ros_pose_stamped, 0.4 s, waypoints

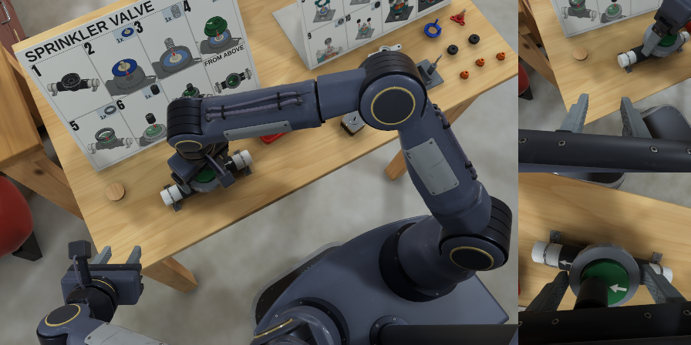R 454 144 65, 0 0 -100, -23 97 0, 96. L 366 353 151, 52 -32 -79, -53 -85 0, 42. Base. Camera 135 213 936, 28 -18 -94, -54 -84 0
right_pose: {position: {x: 0.4540, y: 0.1445, z: 0.0648}, orientation: {x: 0.115, y: -0.993, z: 0.000, w: 0.000}}
right_gripper: {position: 0.0964}
left_pose: {position: {x: 0.3664, y: 0.3528, z: 0.1511}, orientation: {x: 0.910, y: -0.260, z: 0.310, w: 0.090}}
left_gripper: {position: 0.0421}
base: {forward: 0.0000, left: 0.0000, turn_left: 0.000}

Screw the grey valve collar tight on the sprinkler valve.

right_pose: {position: {x: 0.4540, y: 0.1448, z: 0.0648}, orientation: {x: 0.533, y: -0.846, z: 0.000, w: 0.001}}
left_pose: {position: {x: 0.3665, y: 0.3529, z: 0.1511}, orientation: {x: 0.910, y: -0.260, z: 0.310, w: 0.089}}
